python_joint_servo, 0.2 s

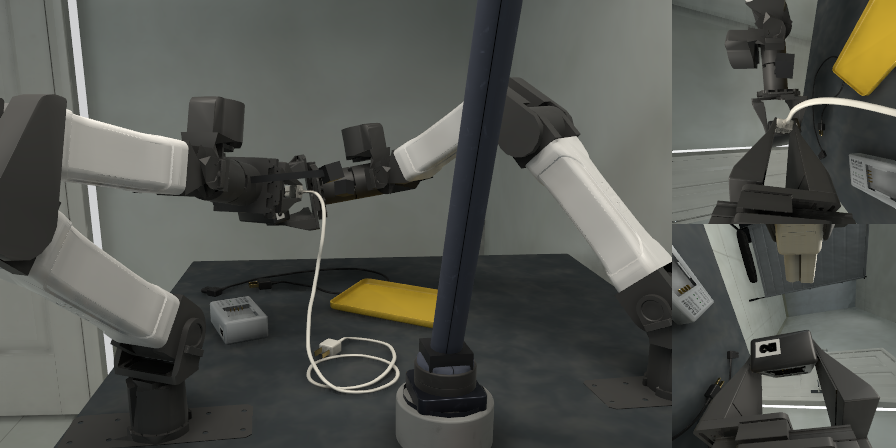R joints 36 43 79 -19 36 79, 424 172 176, -2 99 -14, 0 14 99, 65. L joints 27 -50 154 0 95 91, 323 133 210, 90 -36 -25, -23 10 -97, 19. Camera -569 170 363, 97 -10 -22, -11 -99 -2
right.servo_j([0.636, 0.753, 1.382, -0.324, 0.628, 1.380])
right.gripper.move(0.065)
left.servo_j([0.473, -0.869, 2.694, 0.002, 1.661, 1.584])
left.gripper.move(0.019)

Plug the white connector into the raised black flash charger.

right.servo_j([0.637, 0.731, 1.486, -0.536, 0.675, 1.637])
right.gripper.move(0.055)
left.servo_j([0.488, -0.835, 2.727, -0.080, 1.687, 1.695])
left.gripper.move(0.014)
